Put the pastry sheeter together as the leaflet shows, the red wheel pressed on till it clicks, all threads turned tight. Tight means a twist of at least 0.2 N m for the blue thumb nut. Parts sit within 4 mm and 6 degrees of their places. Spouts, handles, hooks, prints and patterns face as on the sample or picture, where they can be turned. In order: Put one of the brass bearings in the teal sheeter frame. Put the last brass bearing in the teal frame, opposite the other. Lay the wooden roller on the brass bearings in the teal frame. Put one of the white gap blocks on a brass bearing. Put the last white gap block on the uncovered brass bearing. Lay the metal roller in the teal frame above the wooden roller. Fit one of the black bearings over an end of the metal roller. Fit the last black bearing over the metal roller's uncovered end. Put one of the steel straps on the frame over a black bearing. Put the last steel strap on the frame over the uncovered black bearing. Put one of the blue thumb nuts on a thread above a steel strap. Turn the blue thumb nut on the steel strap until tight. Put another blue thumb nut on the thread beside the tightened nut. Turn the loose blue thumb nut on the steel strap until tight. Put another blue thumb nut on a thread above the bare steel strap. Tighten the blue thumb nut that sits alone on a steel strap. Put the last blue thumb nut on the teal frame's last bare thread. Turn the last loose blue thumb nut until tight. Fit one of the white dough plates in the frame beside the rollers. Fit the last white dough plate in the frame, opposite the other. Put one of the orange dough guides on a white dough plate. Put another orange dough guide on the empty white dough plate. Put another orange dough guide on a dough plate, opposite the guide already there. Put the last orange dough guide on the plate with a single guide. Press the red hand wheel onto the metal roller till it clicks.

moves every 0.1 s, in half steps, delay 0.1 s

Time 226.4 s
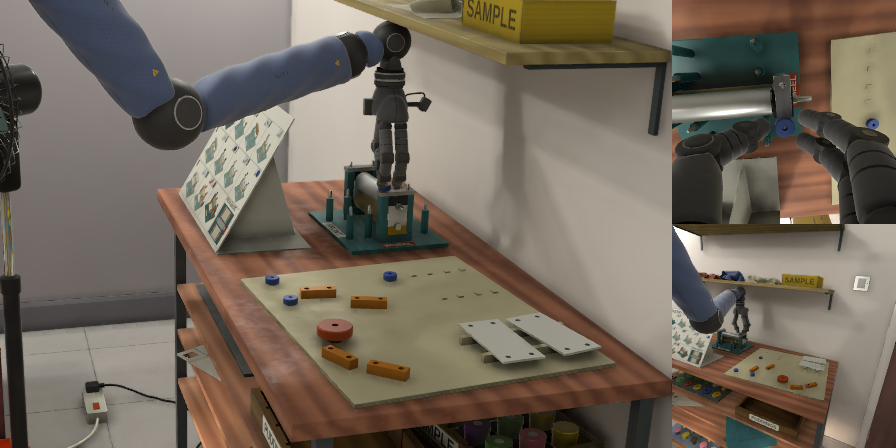C518 R531640769501600495520495402031t500473677i515525678m485526678e433596691

R452502479498492496500
R454508465498488498500
R470522444500480500500
R488532424502474502500
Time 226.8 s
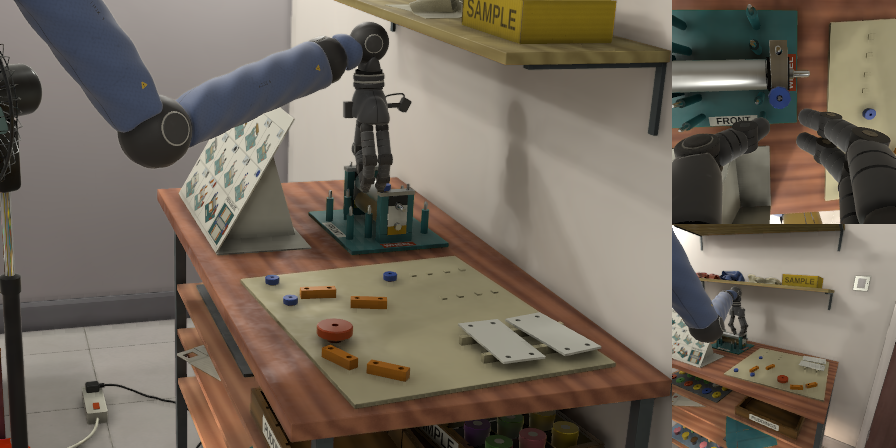C518 R522641763504600494527493404032t500472677i515526678m485526678e429601682

R505538414504470504500
R516540411504466504500
R522536412502464504500
R521532416502464502500
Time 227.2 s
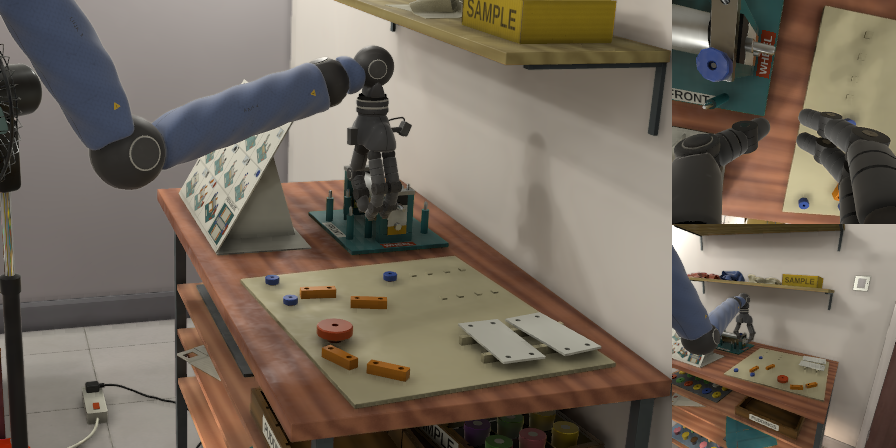C518 R524650745502600498549497413032t500472677i515526678m485526678e420608674

R523530416502462502500
R524530414500462502500
R523530420500466500500
R520530428500470500500
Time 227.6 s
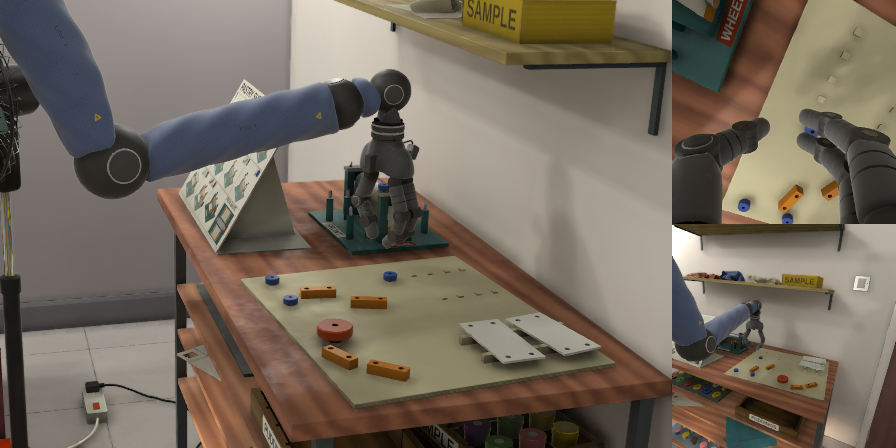C518 R529658727500600500571500430032t500472677i515526678m485526678e414611670

R514522447500476500500
R508516465500482500500
R502508482
hold
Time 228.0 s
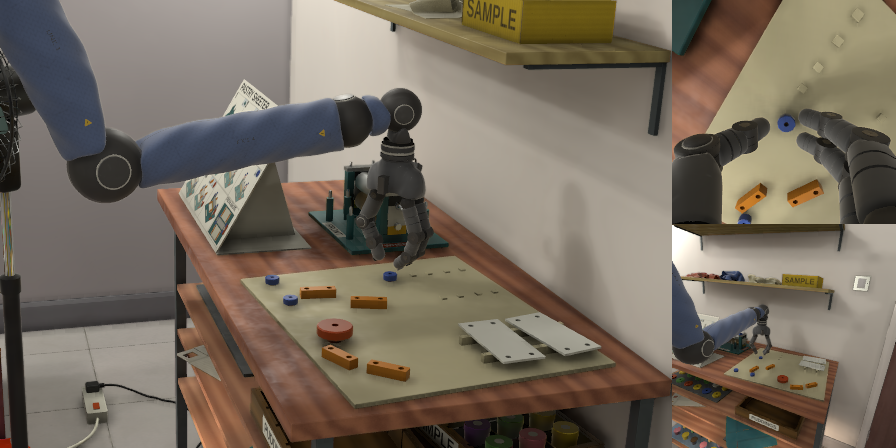C518 R532663717499600501582501442032t500472677i515526678m485526678e412612669

hold
hold
R494504497
R492514497
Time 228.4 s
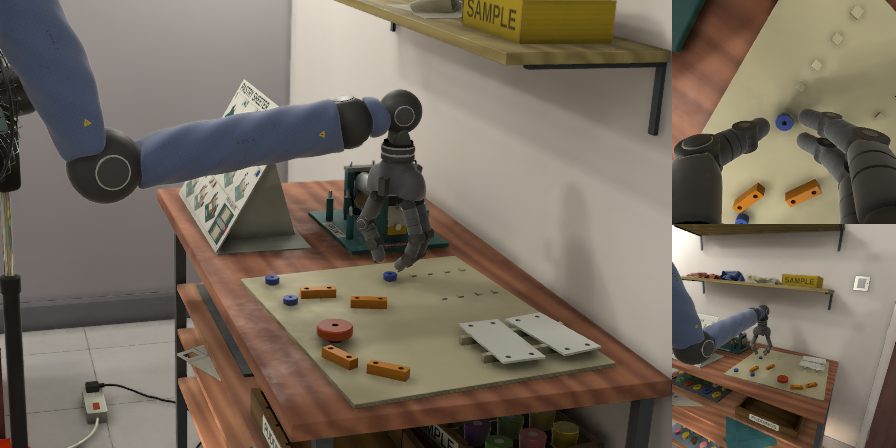C518 R532663716500600500581500442032t500472677i515526678m485526678e412613668

R492518497
R494518497
R496518498
R496516500
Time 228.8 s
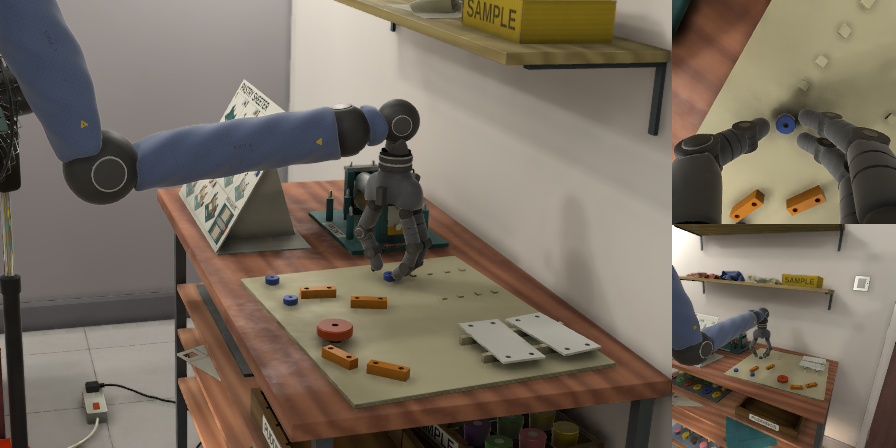C518 R531668716500600500581500442032t500472677i515526678m485526678e410613668

R496508500
hold
hold
Rt500505500i500496500m500496500
Ri500495500m500495500
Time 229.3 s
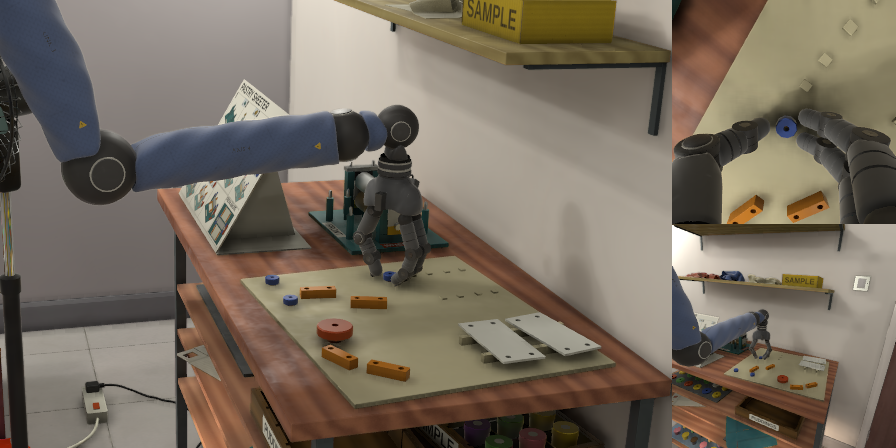C518 R531670716500600500581500442032t500472677i515526678m485526678e410613669

Rt500505500i500495500
Rt500506500i500495500m500495500
Rt500506500i500495500m500495500
Rt500506500i500495500m500495500
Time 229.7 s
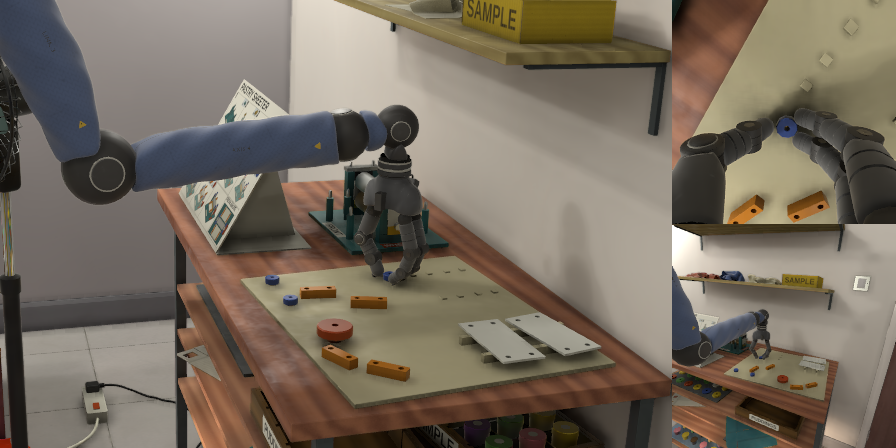C518 R531670716500600501581501442020t500478677i515520678m485520678e410613669

Rt500506499i500495500m500495500
Rt500502499i500499500m500495500
Rt500504498i500498499m500498499
Rt500508497i500495498m500497498
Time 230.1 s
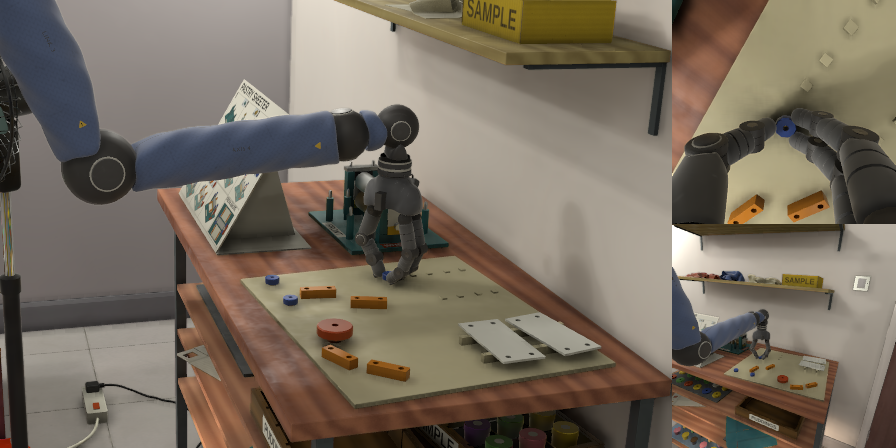C518 R531670716500600501581501442016t500479677i515518679m485517679e410613669

Rt500512496i500492497m500494497
Rt500512496
Ri500492497m500493498
hold
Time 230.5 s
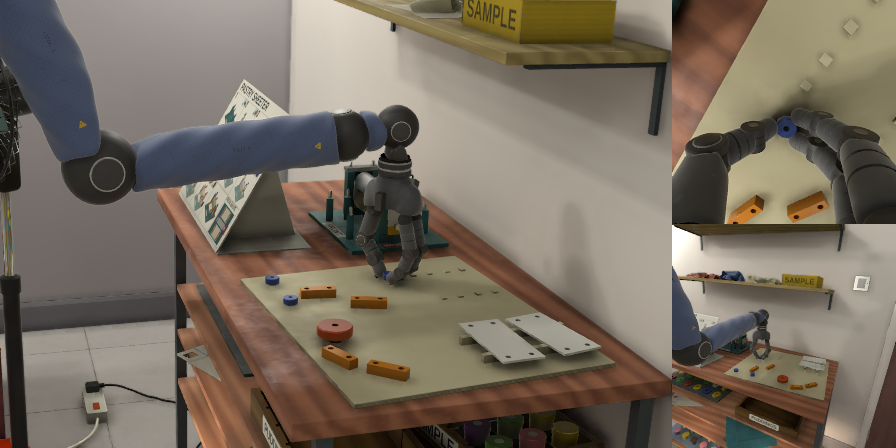C518 R531670716500600501581501442013t500481677i515517678m485517678e410613669

hold
R498484500
R500472504
R502466516500496500500
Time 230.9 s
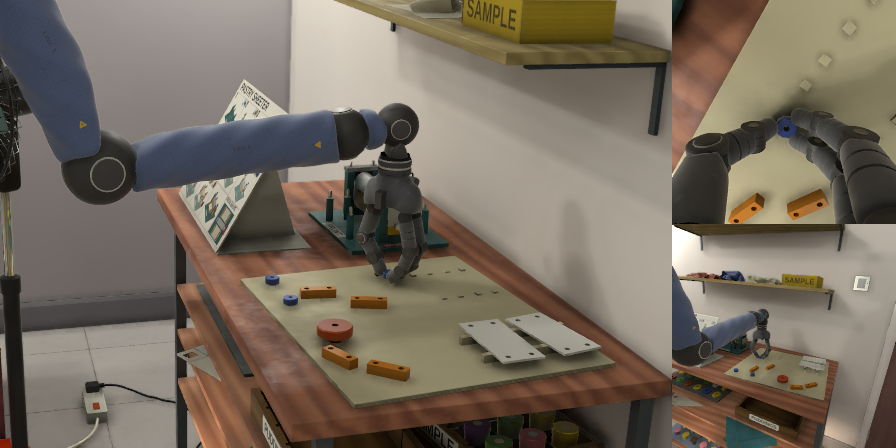C518 R531668716500600500581500442013t500482677i515517678m485517678e410613669

R504464533500490500500
R510454555500484500500
R514448574500480500500
R515444584500478500500
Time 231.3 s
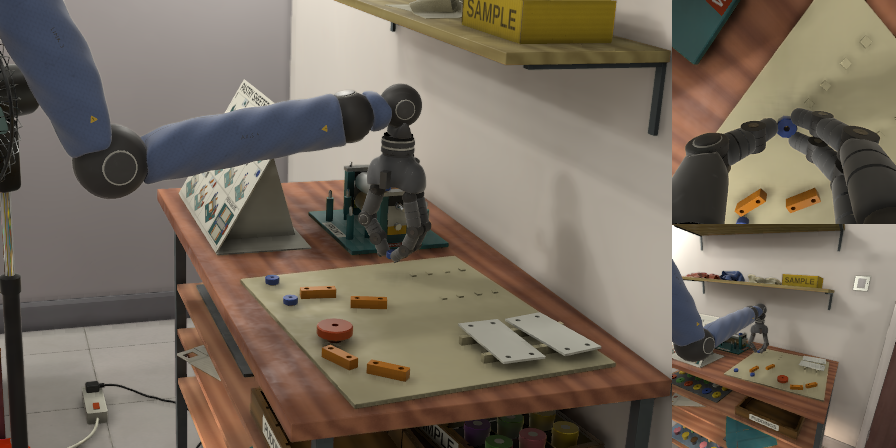C518 R533660725500600500586500449013t500482677i515517678m485517678e413611671

R515446584500478500500
R512452572502482500500
R508462557502486500500
R505472545502490500500
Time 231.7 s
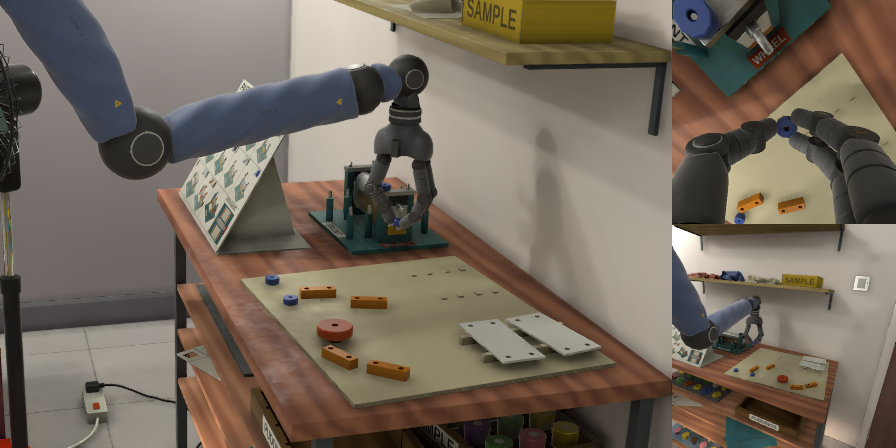C518 R537651741499600500593501462013t500482677i515517678m485517678e422606680

R504478539502492498500
R505476547502490498500
R506472559500488500500
R509468563500486500500
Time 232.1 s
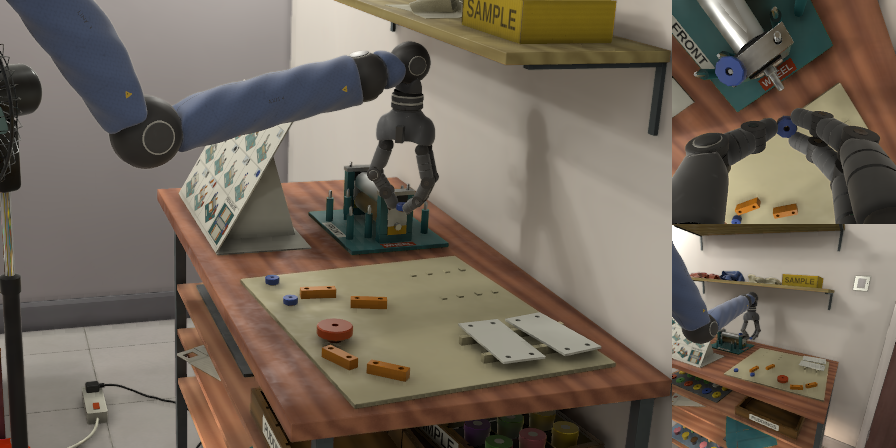C518 R538646752500600501595500469013t500482677i515517678m485517678e425602686

R508470557500486500500
R505474547502490498500
R504476539502492498500
R501482530500494500500
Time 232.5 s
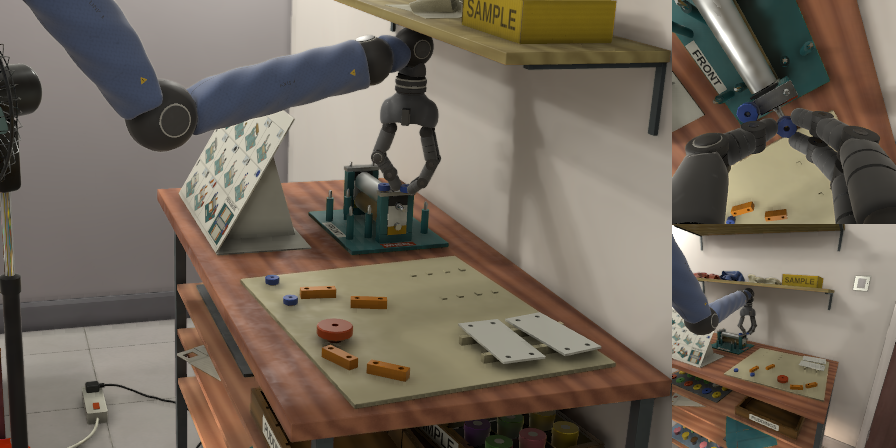C518 R540641764500600501598500478013t500482677i515517678m485517678e430597694

R501484526500494500500
R500490516
hold
hold
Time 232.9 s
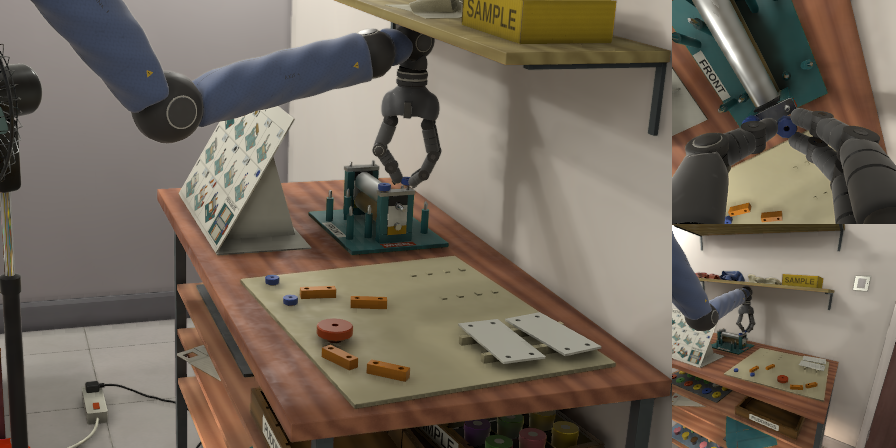C518 R541639768500600500598500481013t500482677i515517678m485517678e432594698

hold
R499494510
R500494520
R502496522t500509497i500491497m500492497
R500498514
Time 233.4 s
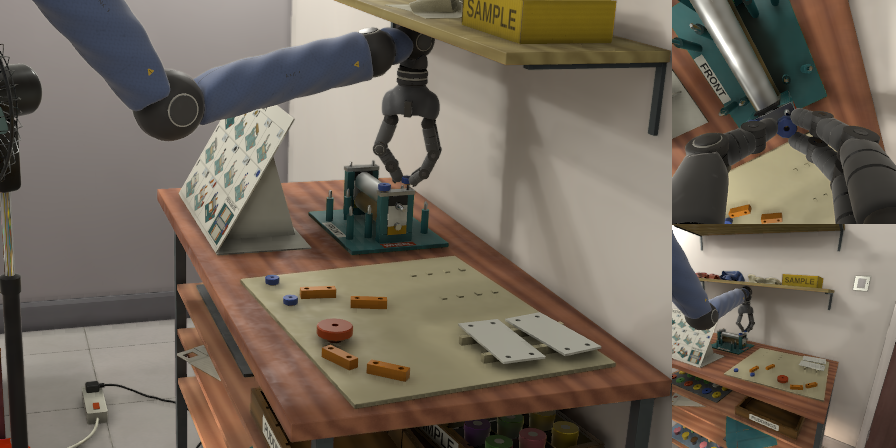C518 R541639770500600501598500481013t500482677i515517678m485517678e433593699

R499498506
R498500500
R496500500
R496504500500502498500
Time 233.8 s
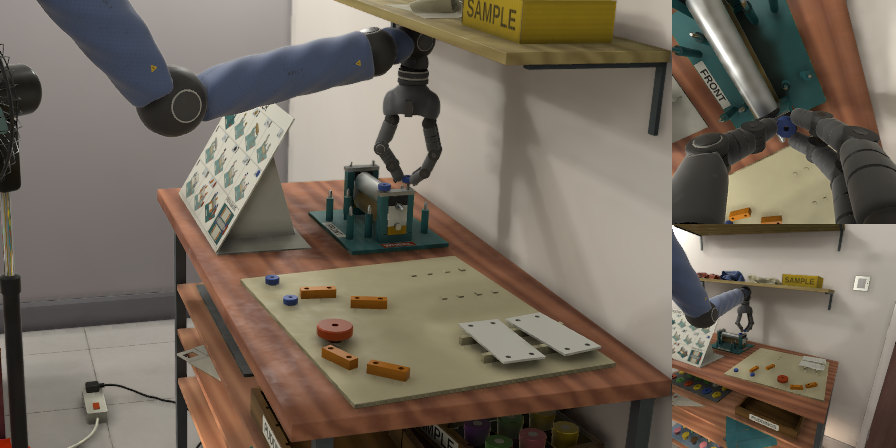C518 R542639772500600500598500481013t500481677i515517678m485516678e433592700

R498506500500516498500
R498506500500530500500
R496504500500536500500
R496502500500542500500
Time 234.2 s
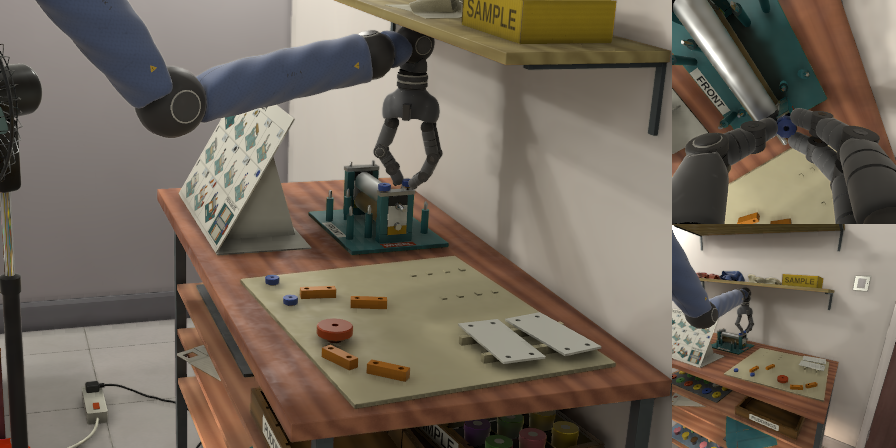C518 R542641773500600501596500470013t500481677i515517678m485516678e433592700

R498500500500564500500
R498500500500590500500
R498498500500602500500
R498498500498604500500
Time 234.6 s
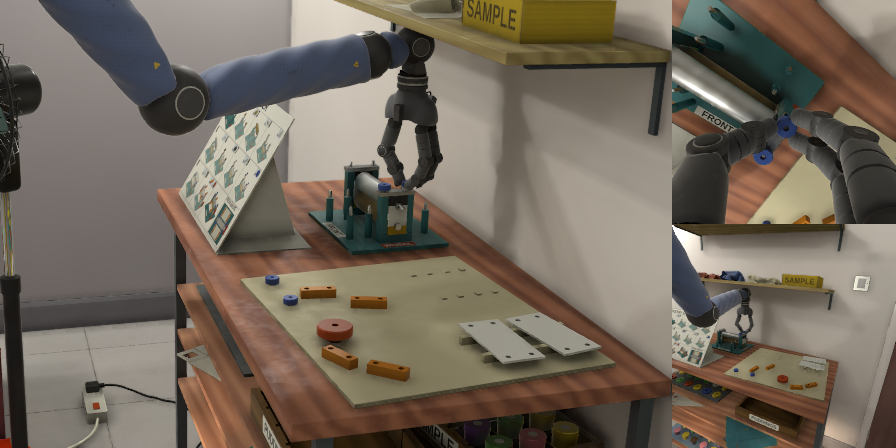C518 R542642773500600501571500430013t500481677i515517678m485516678e435591700

R500498500498604500500
R500498500500604500500
R500498500500604500500e516474522
R500498498500598500500
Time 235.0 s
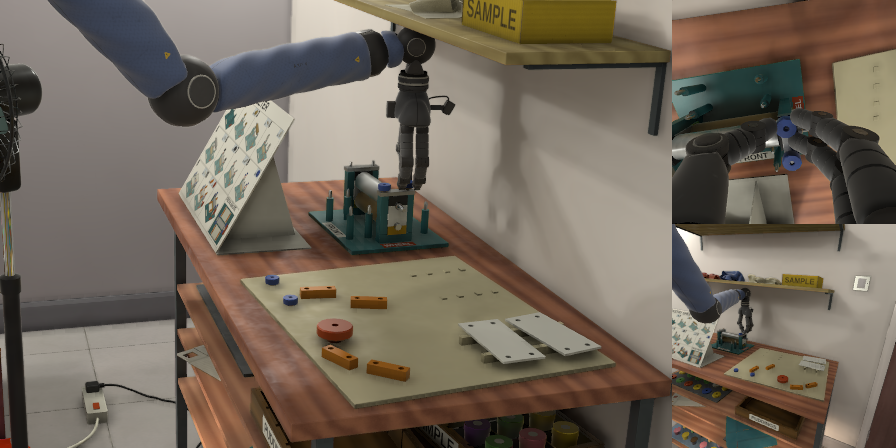C518 R542642773500600501502500400013t500481677i515516678m485516677e439587702

R498498498498562500500
R498498498498522500500
hold
hold
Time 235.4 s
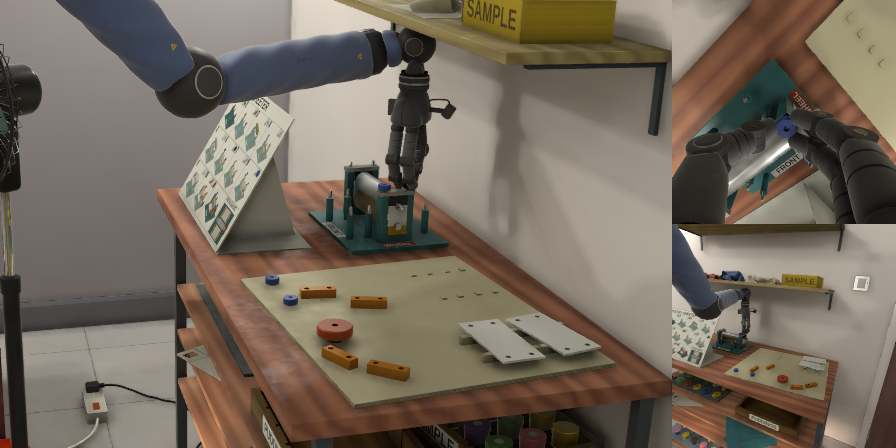C518 R543642773500600500456500410013t500481677i515516678m485516677e441585704

R498494500496498504500t500505499i500496499m500497499
R498490500491498505500t500501500i500499500m500499500
R498490500492498503500t500499500i500502500m500502500
R498490498496496502500t500497500i500503500m500503500
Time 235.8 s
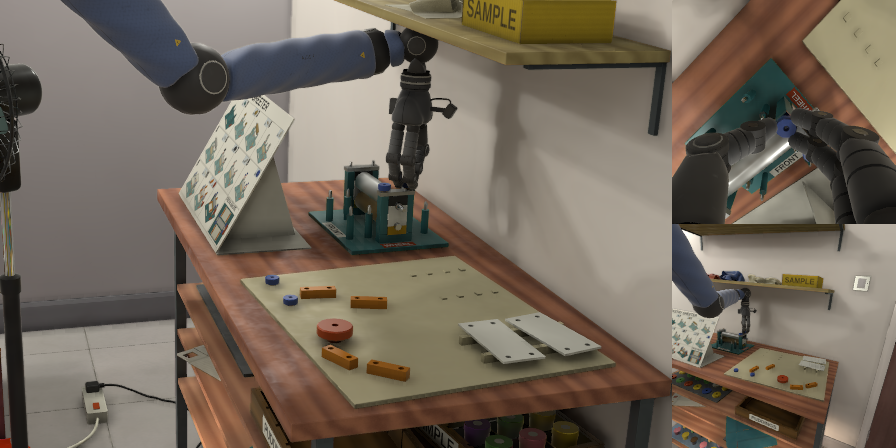C518 R543642773498600497456496410014t500481677i515517678m485517678e443582704

R498484498500484500500t500496499i500504499m500504499
R496482498502466500500t500496499i500504499m500505499
R494486499500434500500i500503500m500504500
R494492499500404500500
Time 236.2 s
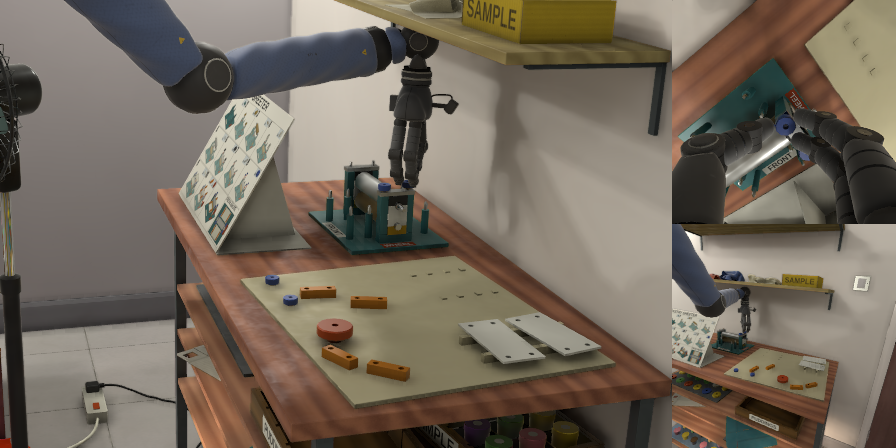C518 R543640773498600495468495405022t500477677i515521678m485520677e444583703

R494494499500392500500
R494496497502390500500i500501500
R494496499502390500500
R494498497502390500500
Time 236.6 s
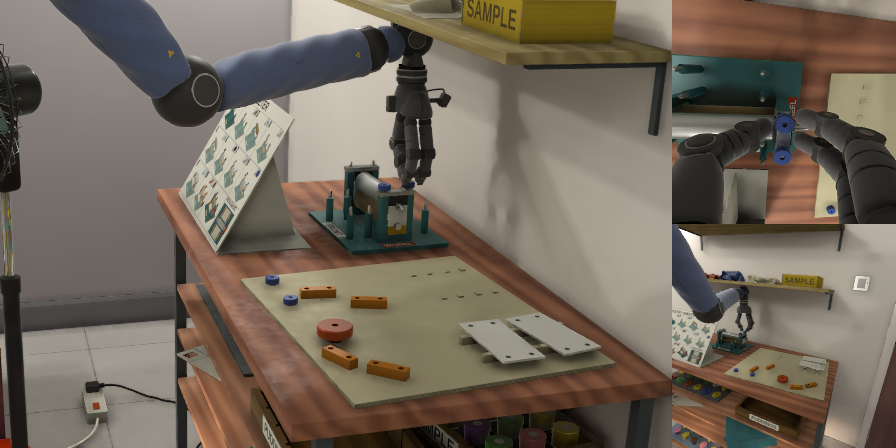C518 R542639773502600495542494409025t500475677i515523678m485523678e439588699

R494496497500390500500
R496496496500390500500
R496496496502388500500
R496496496502390500500
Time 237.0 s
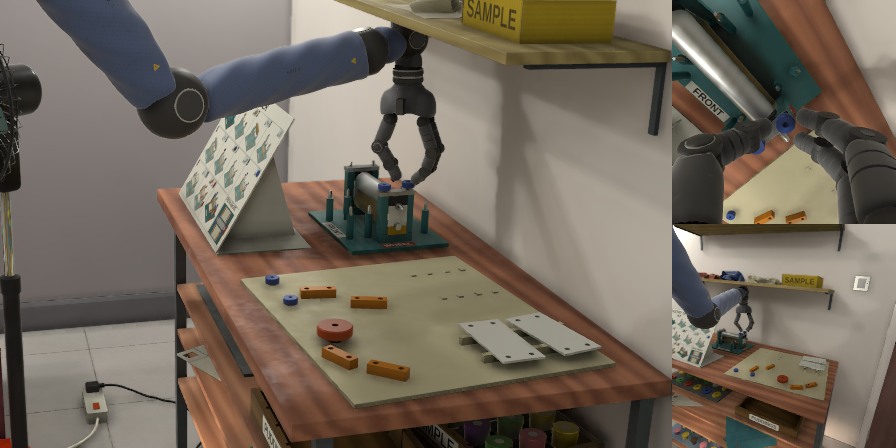C518 R542639773505600498595495470025t500475676i515523678m485523678e434593698

R498496496500390500500
R498496496500390500500
R498496496500390500500
R500496496500390500500
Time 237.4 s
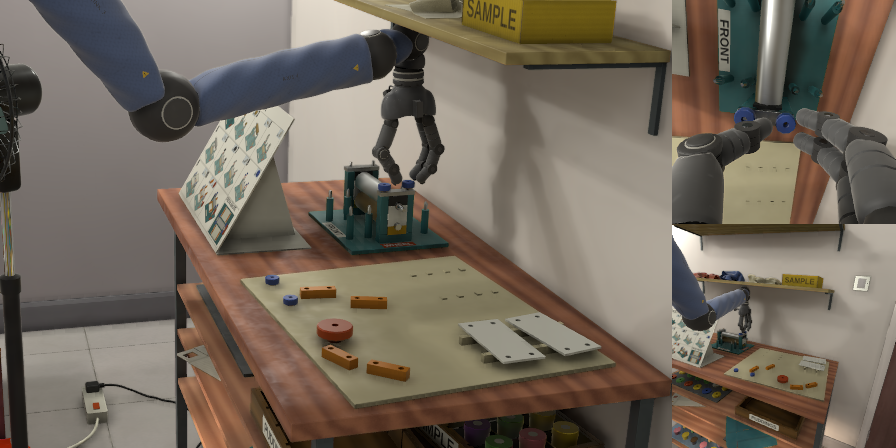C518 R542639772504600503587495549026t500475676i515523678m485523678e430594700

R500496498500390502500
R500498498500394502500
R498502498500420500500
R498508498500450500500
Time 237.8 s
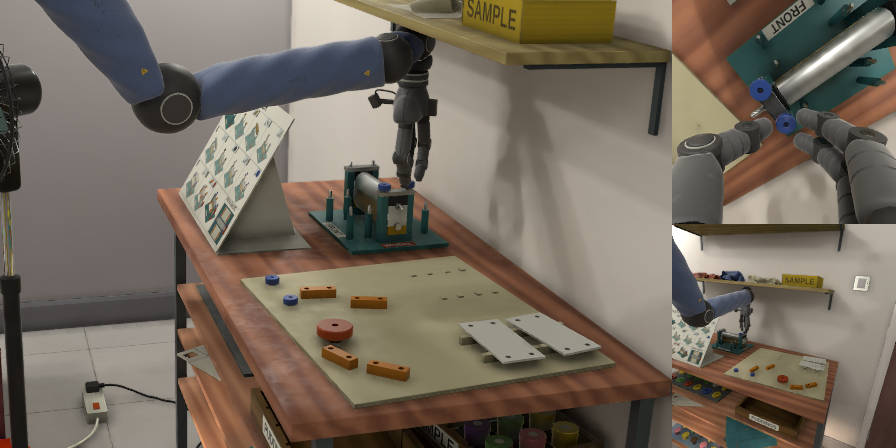C518 R542639772501600505524495597026t500475676i515523678m485523678e431591705

R498506498500476500500
hold
hold
Rt500504500i500496500m500497500
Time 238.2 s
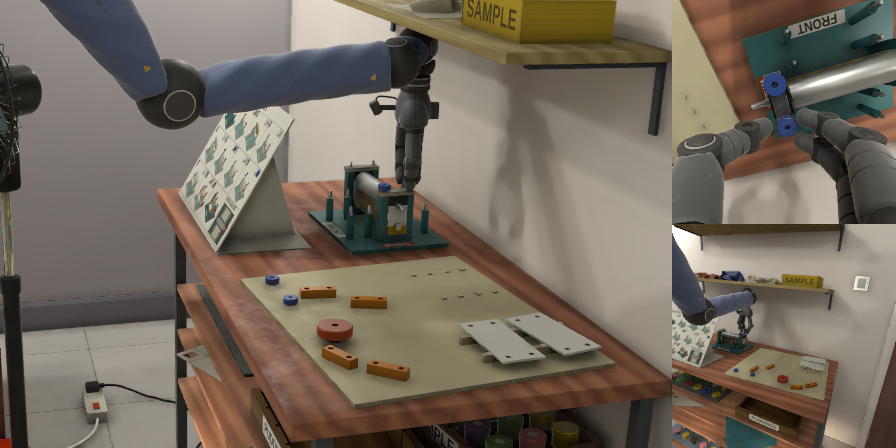C518 R542641771500600505500495600026t500475676i515523678m485523678e432590705

Rt500505500i500495500m500496500
Ri500495500
R496496500t500501500i500499500m500500501
Rt500504498i500496498m500497499
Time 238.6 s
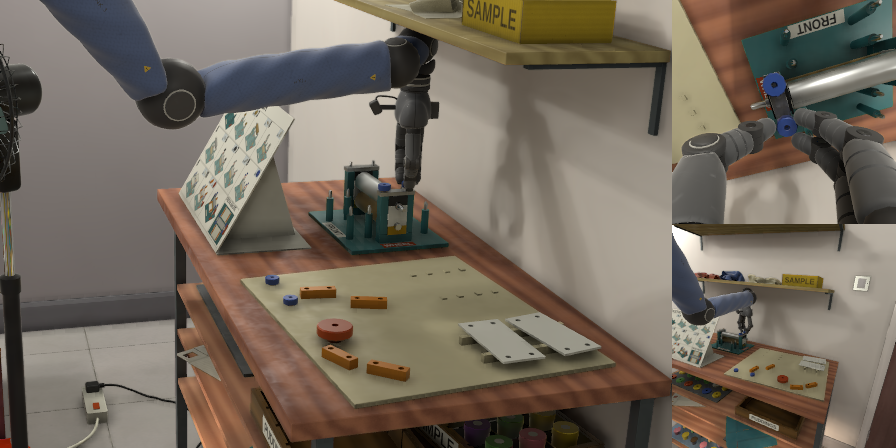C518 R542641772500600505500495600018t500479676i515520678m485520678e432590705

Rt500510496i500492497m500493497
Rt500506498i500495498m500495498
Rt500508497i500493498m500494498
R498494500500508500500t500510496i500492497m500492497
R496496500500544500500i500491497
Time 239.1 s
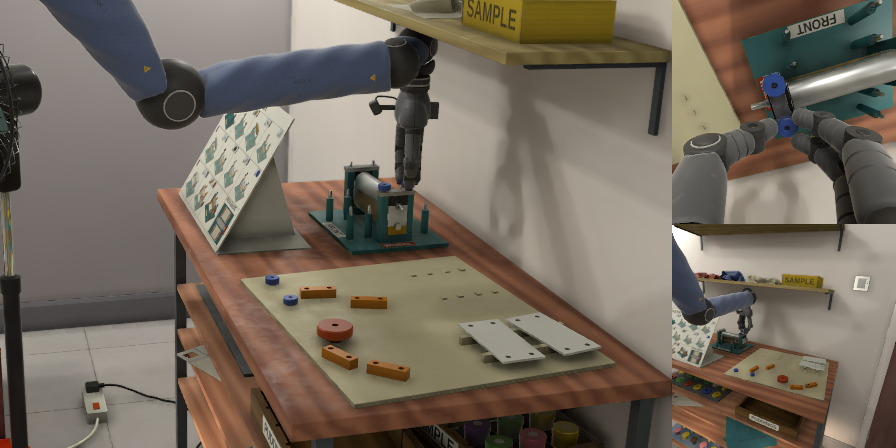C518 R542641772500600505500495600015t500482676i515518677m485519677e432590705

R494496499500584500500t500511496i500491497m500491497
R494496501500604498500t500512495i500490497m500491497
R496496502500606498500t500514494i500489496m500489496
R496496502500606498500t500515494i500488496m500488496
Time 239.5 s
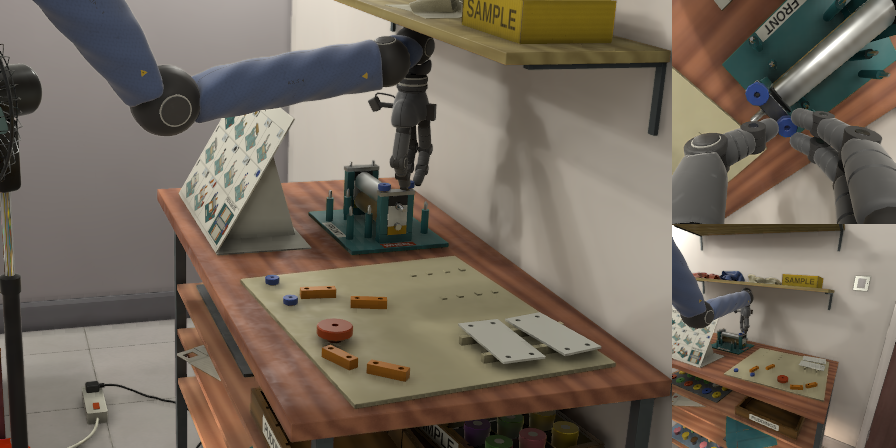C518 R542641772502600505550495587013t500482675i515517677m485518677e430593702

R496496502500606498500t500516493
R498496504500608498500
R498496502500608500500t500515494i500489496m500490496
R498496502500606500500t500514495i500490497m500491497
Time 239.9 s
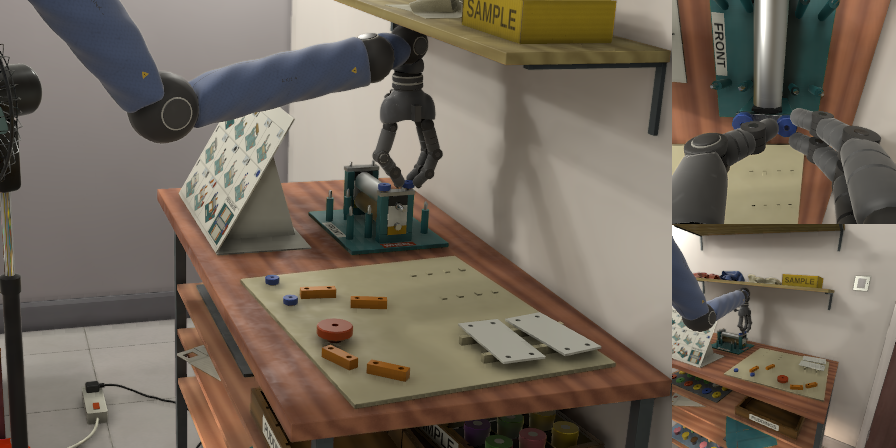C518 R541641772505600501597495525012t500482675i515516677m485517677e430594698

R500496502500606498500
R500496502500606498500t500513495i500491497
R500496502500606500500t500512495i500492497m500492497
R500498500500606500500t500511496i500493498m500493498
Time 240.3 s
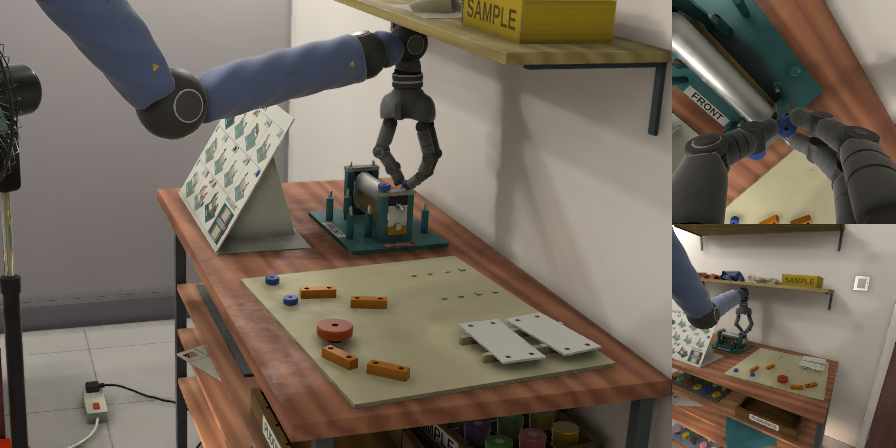C518 R542641773504600498585495448012t500482676i515516677m485517677e434592698

R500498500498608500500t500510496i500494498m500494498
R500496498498606500500e526470523
R500498498500606500500t500509497i500494498m500494498
R500496498500606500500i500495498m500495498
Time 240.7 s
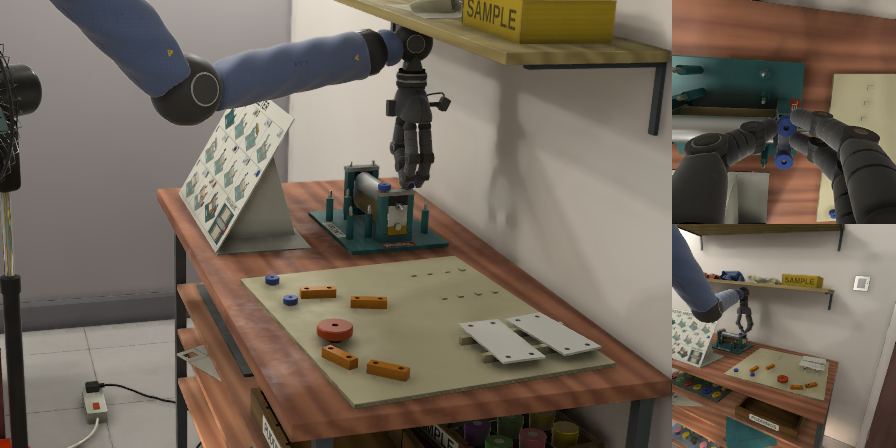C518 R542641773501600495523495403013t500481676i515516678m485517677e440587701

R500498498498600500500
R498498498498562500500
R496496498498522500500
hold
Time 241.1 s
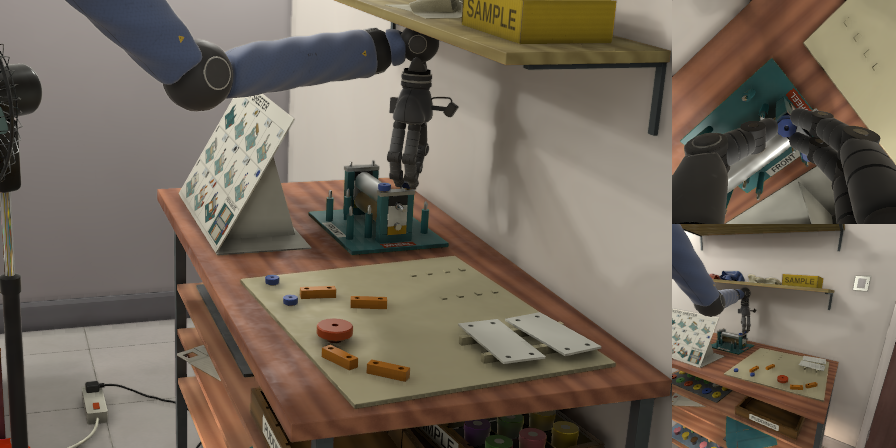C518 R543641773498600495458495410013t500482676i515516677m485517677e444581704

hold
R496498498500498500500t500507497i500496499m500497499
R496496498t500502499i500499500m500499500
Rt500499500i500501500m500501500
Rt500498500i500502500m500502500
Rt500497500i500504500m500504500
hold
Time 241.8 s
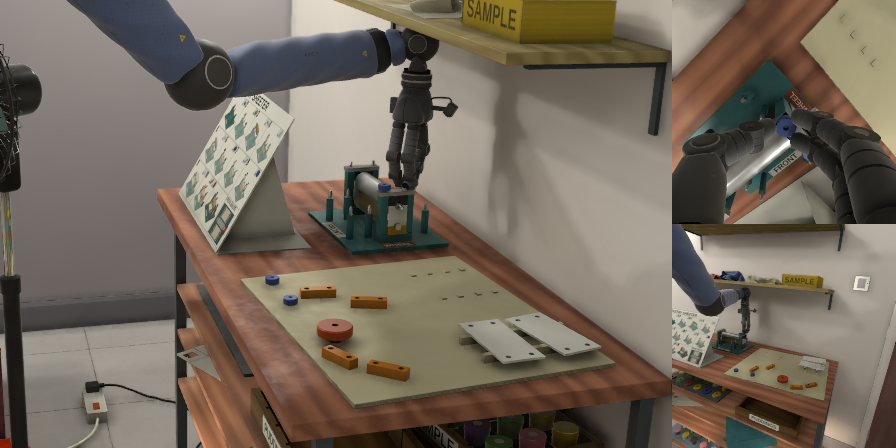C518 R543641773498600495456495410016t500479676i515517678m485518677e444581704

Rt500498500i500503500m500501500
Ri500502500m500501500
R498494498500498500500t500499500i500502500
R498488498500484500500t500499500m500501500
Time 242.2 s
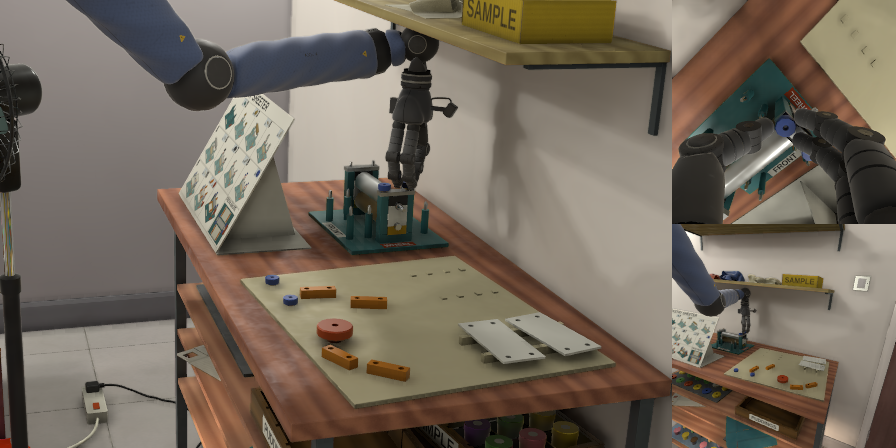C518 R543641773498600495457495410022t500477676i515521678m485521677e444581704

R496484500500466500500
R494486499500434500500i500501500
R494492499500406500500m500501500
R494494499502392500500
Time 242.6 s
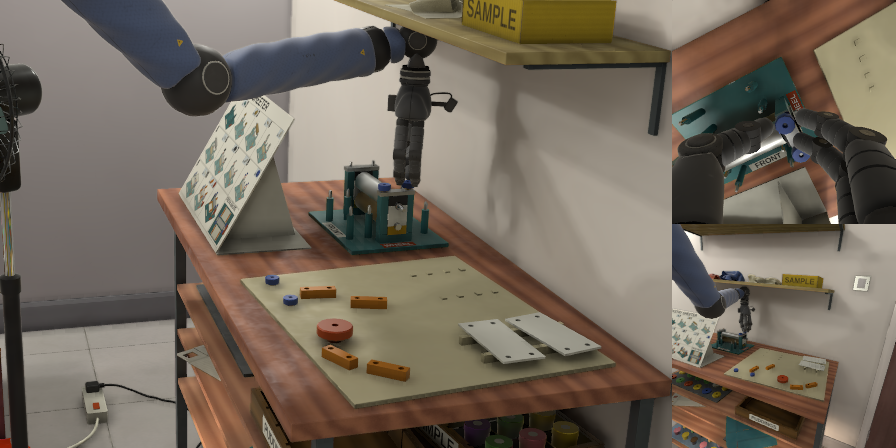C518 R542640773499600494492494401024t500476676i515522678m485522677e443583702

R494494499502392500500
R494496497502392500500
R494496497500392500500
R494498495500390500500
